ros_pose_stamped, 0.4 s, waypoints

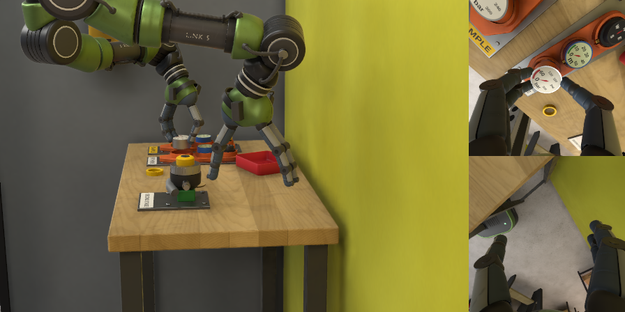R 617 -34 138, 6 1 -100, 98 -20 6, 126, tips 0 -75 146, 12 74 147, -12 74 147. L 299 557 65, -2 1 -100, 94 -34 -2, 40, tips 0 29 144, 12 -28 146, -12 -28 146. Base. Camera 911 -1303 481, -24 94 -23, 97 25 -1
right_pose: {position: {x: 0.6170, y: -0.0343, z: 0.1383}, orientation: {x: 0.773, y: 0.634, z: 0.026, w: 0.014}}
right_gripper: {position: 0.1261}
right_thumb: {thumb_x: 0.0000, thumb_y: -0.0748, thumb_z: 0.1456}
right_index: {index_x: 0.0115, index_y: 0.0736, index_z: 0.1467}
right_middle: {middle_x: -0.0115, middle_y: 0.0736, middle_z: 0.1467}
left_pose: {position: {x: 0.2985, y: 0.5567, z: 0.0654}, orientation: {x: -0.818, y: -0.575, z: 0.004, w: 0.009}}
left_gripper: {position: 0.0396}
left_thumb: {thumb_x: 0.0000, thumb_y: 0.0287, thumb_z: 0.1442}
left_index: {index_x: 0.0115, index_y: -0.0283, index_z: 0.1464}
left_middle: {middle_x: -0.0115, middle_y: -0.0276, middle_z: 0.1464}
base: {forward: 0.0000, left: 0.0000, turn_left: 0.000}

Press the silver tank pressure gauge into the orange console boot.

right_pose: {position: {x: 0.6175, y: -0.0337, z: 0.1380}, orientation: {x: 0.769, y: 0.639, z: 0.026, w: 0.015}}
left_pose: {position: {x: 0.2968, y: 0.5552, z: 0.0421}, orientation: {x: -0.820, y: -0.572, z: 0.007, w: 0.016}}
left_gripper: {position: 0.0247}
left_thumb: {thumb_x: 0.0000, thumb_y: 0.0057, thumb_z: 0.1368}
left_index: {index_x: 0.0115, index_y: -0.0083, index_z: 0.1412}
left_middle: {middle_x: -0.0115, middle_y: -0.0086, middle_z: 0.1412}
base: {forward: 0.0000, left: -0.0007, turn_left: 0.000}
